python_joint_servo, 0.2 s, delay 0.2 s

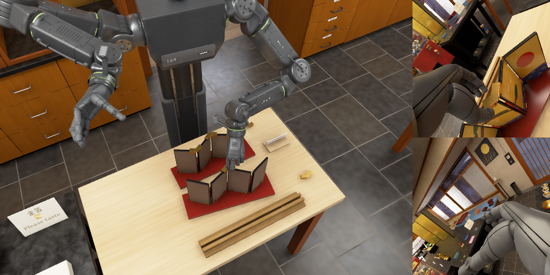R joints -10 127 23 134 -145 70 15, 529 -298 1468, 96 27 -12, 26 -96 -6, 81, tips 13 -10 103, 18 89 104, 3 90 105, -11 90 102, -24 88 86. L joints 36 37 -69 118 18 -71 50, 432 51 998, 1 1 -100, -91 42 -1, 27, tips 13 -19 105, 20 -59 106, 5 -59 106, -8 -34 55, -18 -33 50. Torso joints 914. Base. Camera 1019 -194 2011, -58 15 -80, 30 95 -4
right.servo_j([-0.174, 2.212, 0.393, 2.346, -2.539, 1.224, 0.264])
right.gripper.move(0.081)
right.move_thumb(0.013, -0.010, 0.103)
right.move_index(0.018, 0.089, 0.104)
right.move_middle(0.003, 0.090, 0.105)
right.move_ring(-0.011, 0.090, 0.102)
right.move_little(-0.024, 0.088, 0.086)
left.servo_j([0.625, 0.641, -1.208, 2.067, 0.307, -1.231, 0.869])
left.gripper.move(0.027)
left.move_thumb(0.013, -0.019, 0.105)
left.move_index(0.020, -0.059, 0.106)
left.move_middle(0.005, -0.059, 0.106)
left.move_ring(-0.008, -0.034, 0.055)
left.move_little(-0.018, -0.033, 0.050)
torso.move(0.914)
base.move(0.000, 0.000, 0.000)

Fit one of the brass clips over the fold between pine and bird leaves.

right.servo_j([-0.175, 2.214, 0.394, 2.343, -2.537, 1.223, 0.263])
left.servo_j([0.486, 0.579, -1.233, 2.130, -0.069, -1.374, 1.157])
left.move_thumb(0.013, -0.020, 0.105)
left.move_ring(-0.009, -0.034, 0.055)
